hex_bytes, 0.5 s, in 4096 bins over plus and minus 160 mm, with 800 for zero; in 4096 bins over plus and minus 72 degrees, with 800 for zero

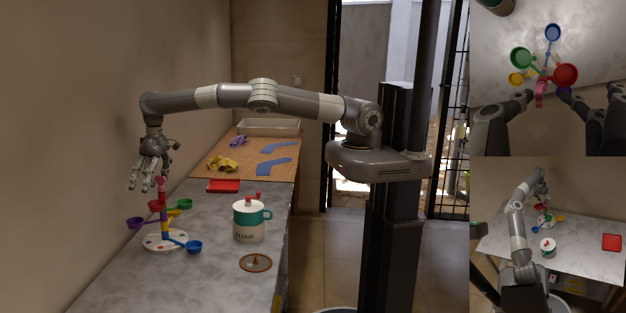R -301 519 1402, -2 100 1, -46 0 -89, 49, tips 0 -39 176, 30 112 167, 0 33 178, -30 109 168. Base. Camera 802, -1 30 95, 100 2 0

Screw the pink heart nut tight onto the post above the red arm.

97F9E47D17FA80B6A996F80087180D8008457CB80080080080088A798800800800
